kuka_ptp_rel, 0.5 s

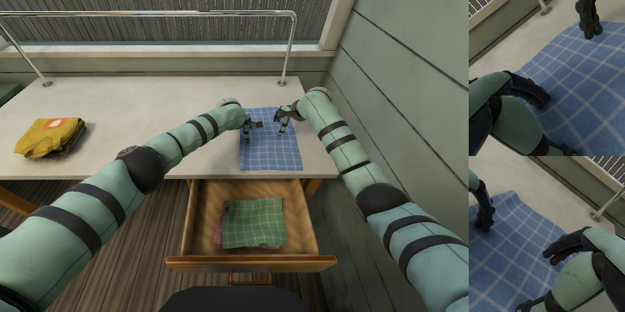R joints 55 23 -16 67 55 -79 46, 679 -164 888, 2 23 -97, 100 3 2, 63, tips 13 2 105, 18 77 106, 3 77 106. L joints 78 8 -57 37 60 -53 61, 677 -54 855, 0 -24 -97, -99 11 -3, 62, tips 13 -2 105, 18 -77 105, 3 -77 105. Torso joints 243. Base. Head 0 43. Camera 143 -1 1363, 64 0 -77, 0 -100 0

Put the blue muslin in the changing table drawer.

R: PTP_REL {A1 0.29, A2 -0.11, A3 -0.03, A4 -0.84, A5 -0.04, A6 0.48, A7 -0.46}
R: GRIP(62.9)
L: PTP_REL {A1 0.24, A2 -1.00, A3 0.10, A4 -2.31, A5 0.27, A6 1.23, A7 -1.53}
L: GRIP(63.3)
L: SET_middle({middle_x 0.4, middle_y -1.5, middle_z 0.5})
